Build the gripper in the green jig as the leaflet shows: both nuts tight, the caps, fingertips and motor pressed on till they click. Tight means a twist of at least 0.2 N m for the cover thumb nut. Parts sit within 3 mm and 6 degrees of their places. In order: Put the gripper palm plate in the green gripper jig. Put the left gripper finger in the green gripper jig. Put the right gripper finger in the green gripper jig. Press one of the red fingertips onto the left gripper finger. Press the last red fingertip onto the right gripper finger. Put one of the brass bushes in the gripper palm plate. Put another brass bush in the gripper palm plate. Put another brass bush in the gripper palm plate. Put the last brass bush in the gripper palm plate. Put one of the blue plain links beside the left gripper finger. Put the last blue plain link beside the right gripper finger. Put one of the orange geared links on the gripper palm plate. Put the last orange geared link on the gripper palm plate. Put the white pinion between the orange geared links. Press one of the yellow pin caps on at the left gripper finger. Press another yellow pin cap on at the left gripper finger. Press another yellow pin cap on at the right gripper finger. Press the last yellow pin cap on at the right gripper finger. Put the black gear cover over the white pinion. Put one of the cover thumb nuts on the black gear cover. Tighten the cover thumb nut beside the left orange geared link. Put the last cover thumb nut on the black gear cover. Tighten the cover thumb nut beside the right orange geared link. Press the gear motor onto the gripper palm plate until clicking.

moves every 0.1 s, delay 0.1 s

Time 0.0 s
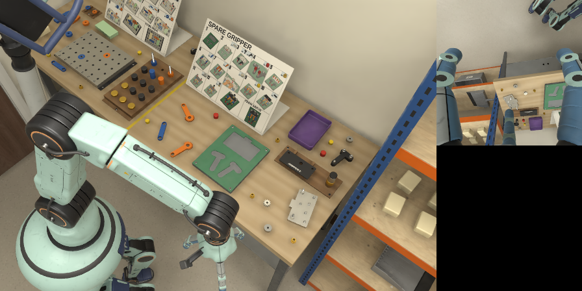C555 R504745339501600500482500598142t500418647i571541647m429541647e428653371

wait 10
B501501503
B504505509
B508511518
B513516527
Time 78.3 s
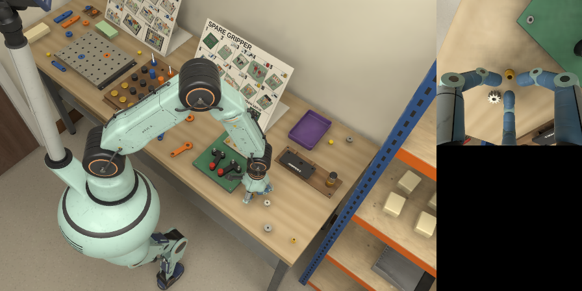C555 R536820421500600501550499586025t500480633i517510633m482510633e492682424

hold
R499511500
R499520500
R500515501
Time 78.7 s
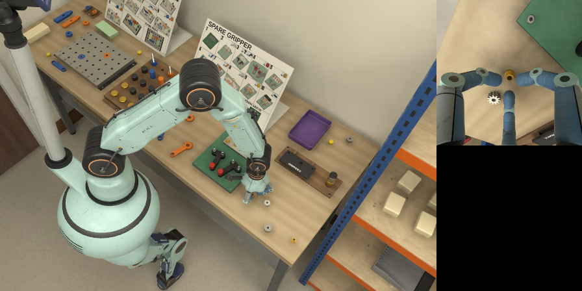C555 R536822421501600500550499586025t500480633i517510633m482510633e493683424

R500505501
hold
hold
Rt500505500i495498500m505497499
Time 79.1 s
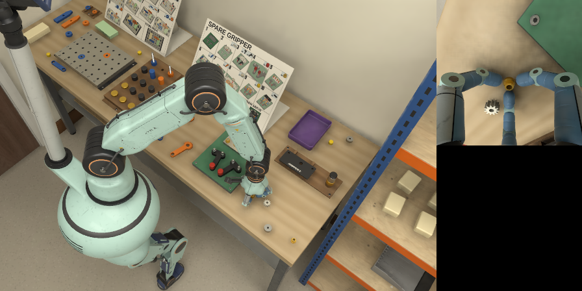C555 R536826421501600500550499586025t500480633i517510633m482510633e495686425

hold
Rt500505500i495497500m505497500
Rt500504500i495497500m504498500
Rt500504500i496497500m504498500
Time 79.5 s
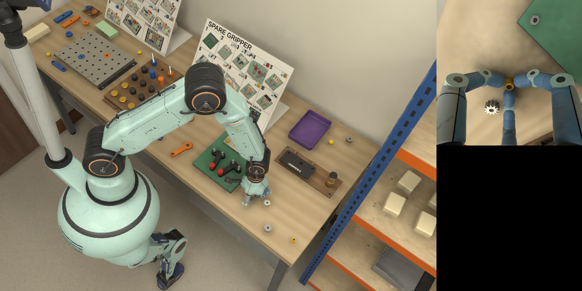C555 R536826421501600500550499586015t500485633i513508633m487508633e495686425

Rt500504500m504498500
Rt500501499i497498498m503499498
Rt500503497i494497495m505497496
Rt500505495i492495493m508495493
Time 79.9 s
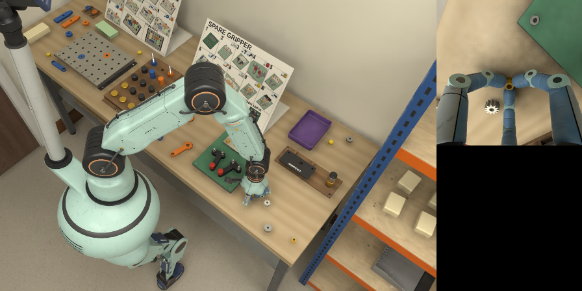C555 R536825421501600500550499586011t500486634i512507634m488507634e495685425

Rt500505496
R500497500m508496494
R500486501
R499473505
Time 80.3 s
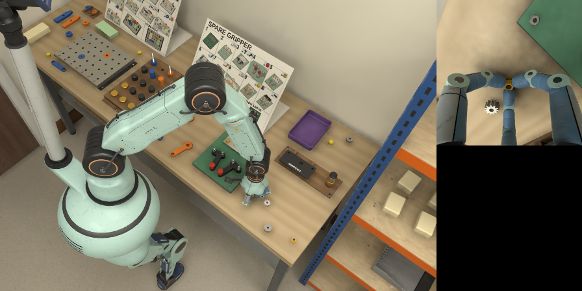C555 R536825421501600500550499586012t500486633i511507633m488506633e495685425

R496467523500501501500
R493470543500502501500
R491481559499503500500
R490493566500503500500
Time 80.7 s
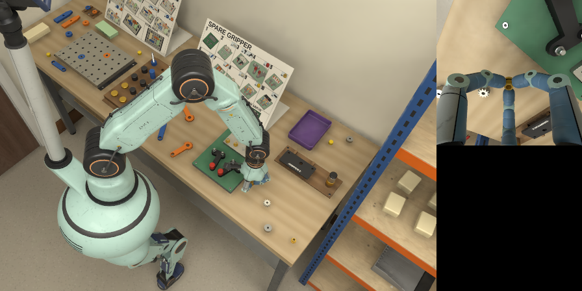C555 R534812431500600500552500586012t500486633i511507633m488506633e486677430

R490500566
R491502562501502501500
R492507549
R495511530500501500500
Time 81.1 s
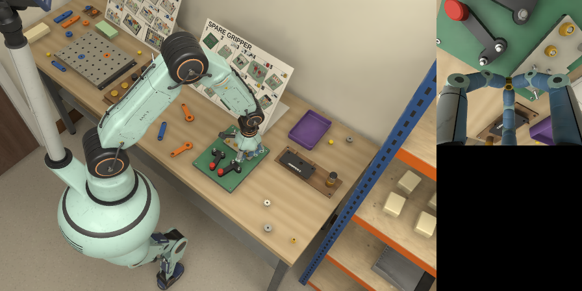C555 R530811459500600500555500584012t500486633i511507633m488506633e482677444

R498509514
R500505504
R500502500501500500500
R500501499
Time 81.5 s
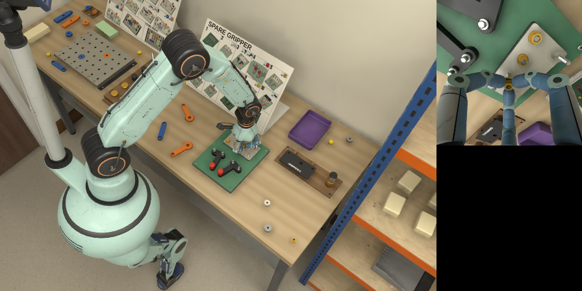C555 R528814468500600499556501583012t500486633i511507633m488506633e482680449

hold
hold
hold
R501502500
R501504501500501500500
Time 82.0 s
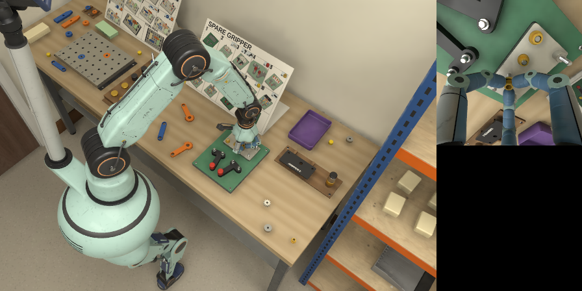C555 R528815468500600500556500583012t500486633i511507633m488506633e482680448

R500505501500508500500
R500505500500515500500
R500505500500518500500
R500504500500517500500
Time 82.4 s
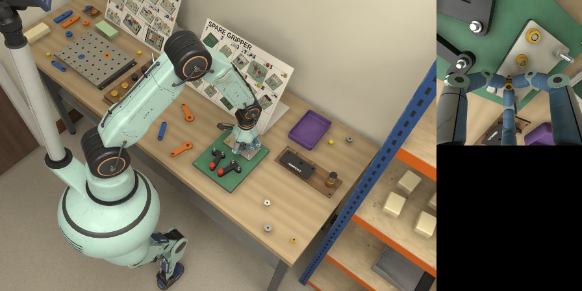C555 R528817468500600500565500576012t500486633i511507633m488506633e483682449

R500504500500511500500
R500505500
R500505500
R500503500
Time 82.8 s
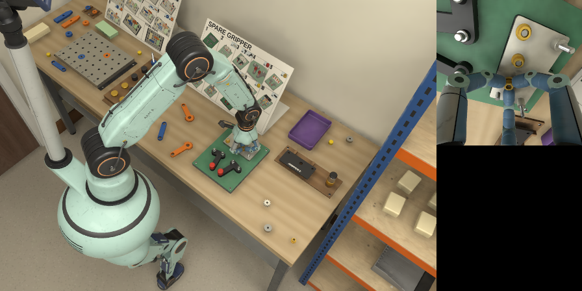C555 R528819468500600500577500564012t500486633i511507633m488506633e485683449

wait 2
R500501500t500504498i495496496m506498496
Rt500501499i498499499m502499499
Rt500499500i501501500m499501500
R501498500t500496500i503502500m497502500
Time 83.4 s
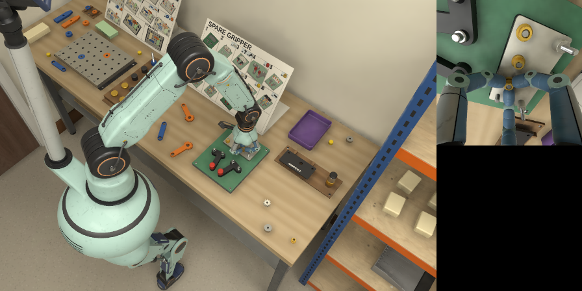C555 R528820468500600500577500564012t500486633i511507633m488506633e485683450

R501487499t500494500i506504500m494503500
R503475494m495503500
R510473477500501500500i504502500
R518478459500502500500
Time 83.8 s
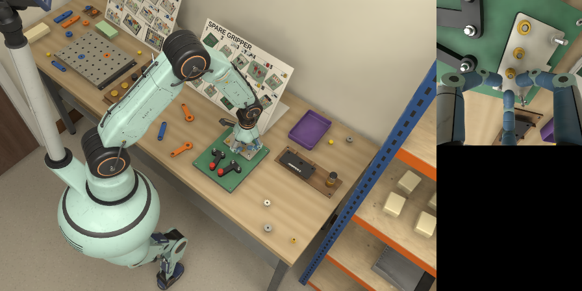C555 R530812466500600500577500564023t500480633i517510633m483509633e483680448

R525488446500503500500
R528496441500504500500
R528500440500504500500
R528500440499503500500
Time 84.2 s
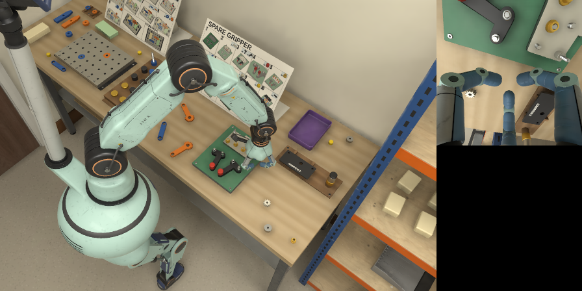C555 R541808442500600501580499560025t500479633i518510633m482510633e485677436

R528500440499503500500
R528501440499503500500
R528501439499503499500
R528500439499503499500
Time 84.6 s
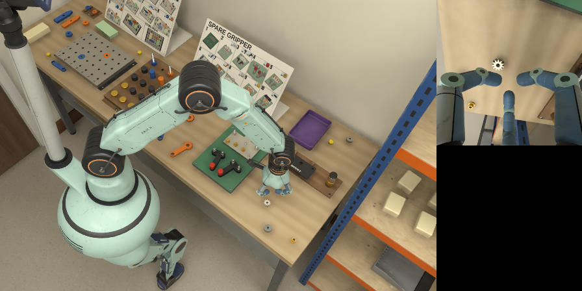C555 R553808415500600501582500557025t500479633i518510633m482510633e492682422

R528500440500504500500
R528502441500504500500
R526512446499503499500
R521522455499502499500
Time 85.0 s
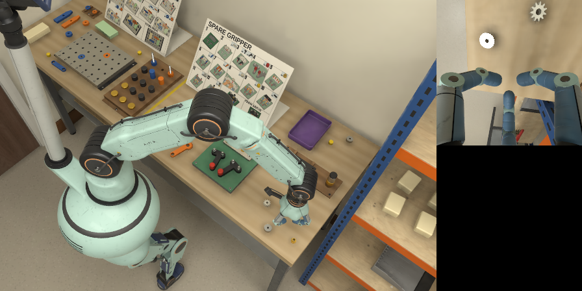C555 R565809389499600501585500552025t500479633i518510633m482510633e499690407

R513527472499502499500
R505527490
R501517499
hold
